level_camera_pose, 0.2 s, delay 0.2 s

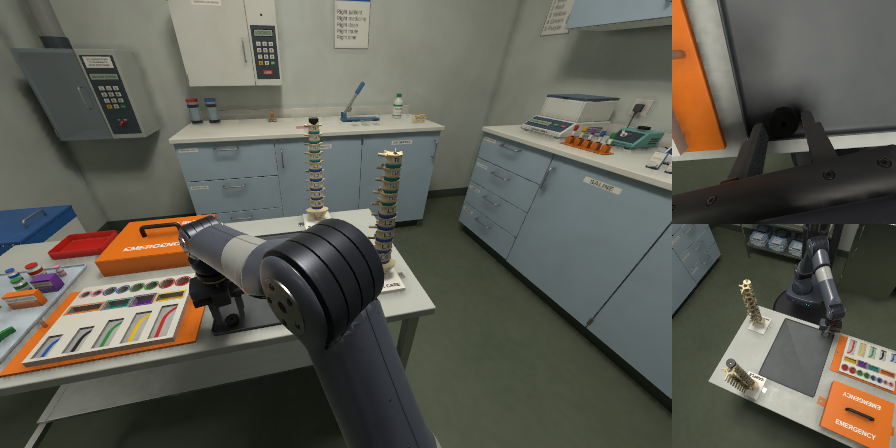R -249 504 400, 1 100 0, 91 -1 41, 39. Base. Head -12 32. Camera 540, 0 53 85, 100 0 0
R438626350501600500591499541039 B500500500 E500500

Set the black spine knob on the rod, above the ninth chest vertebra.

R438629350501600500591499540039
